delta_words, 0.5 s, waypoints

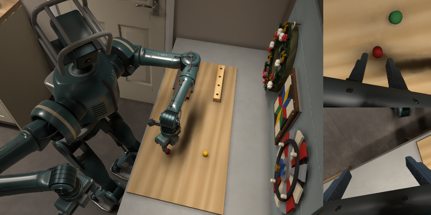R -257 881 300, 0 100 0, 47 0 88, 110. L 34 1051 625, 0 100 0, 65 -1 76, 37. Base. Camera 1121, 0 78 63, 100 0 0

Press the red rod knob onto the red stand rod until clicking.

L down 40 away 1 tipaway 0
